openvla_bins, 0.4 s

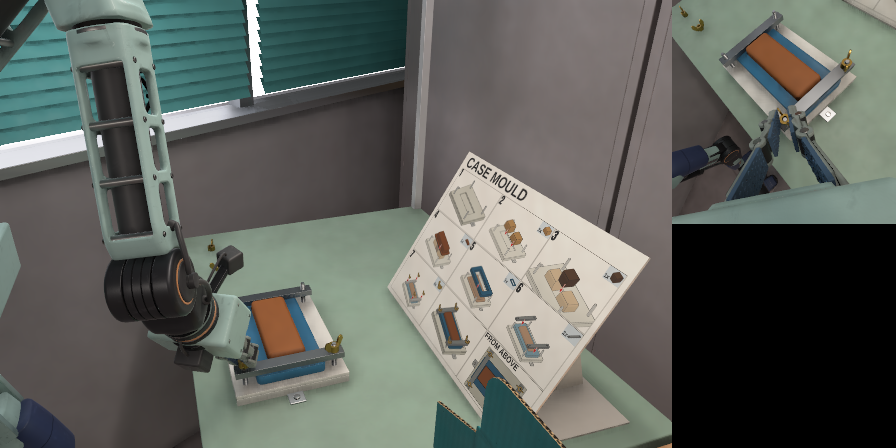R -134 184 771, 15 45 88, 98 7 -20, 14. Base. Camera 568, -1 -91 -42

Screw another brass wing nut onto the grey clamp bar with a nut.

128 130 129 129 128 128 57 128 128 128
